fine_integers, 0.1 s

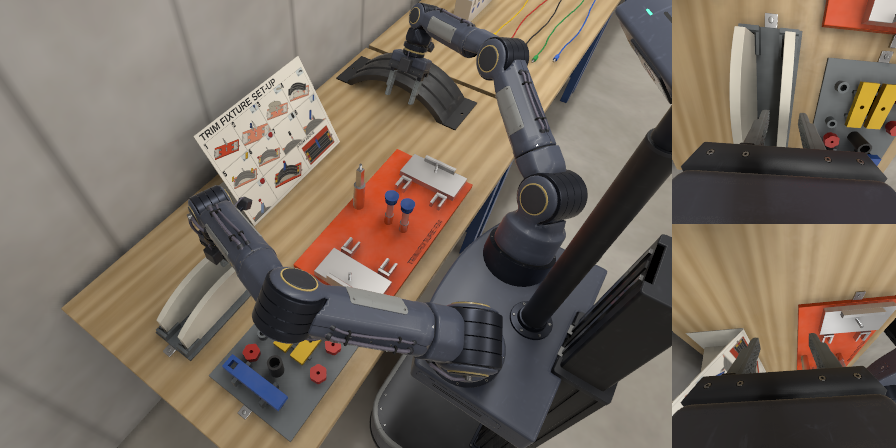R 576 -438 161, -1 43 -90, -100 0 1, 70. L 592 284 122, 0 0 -100, -100 0 0, 42. Base. Camera 62 595 1046, 35 -48 -80, -81 -58 -1
57551,-43795,16111,-19832,19785,4499,7000,59228,28419,12238,22197,-22228,-51,4175,0,0,0

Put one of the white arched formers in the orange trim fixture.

57537,-43813,16122,-19830,19783,4501,7000,59201,28414,10365,22205,-22225,-34,4175,12,9,4
